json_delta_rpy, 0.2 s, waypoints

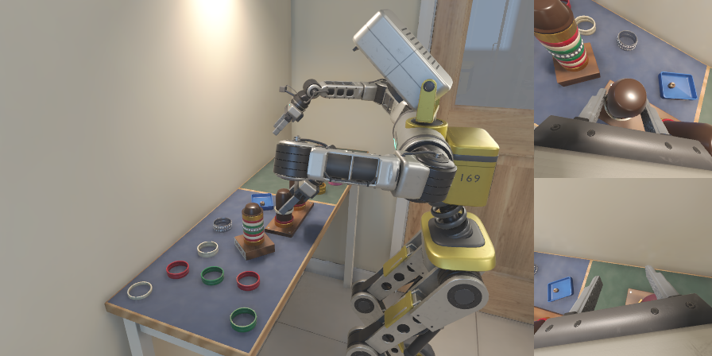R 540 -379 195, 65 13 -74, 21 -98 1, 76. L 420 33 80, 66 11 -75, 17 -99 0, 58. Base. Camera 190 1043 640, 24 -88 -41, -97 -25 -3

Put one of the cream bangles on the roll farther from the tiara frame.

{"right": {"position": {"x": 0.0, "y": -0.2, "z": 0.0}}, "left": {"position": {"x": 0.0, "y": 0.0, "z": -21.0}, "rotation": {"roll": -0.1, "pitch": 0.0, "yaw": 0.0}, "grip": 0.51}, "base": {"forward": -0.2, "left": 0.0, "turn_left": 0.0}}
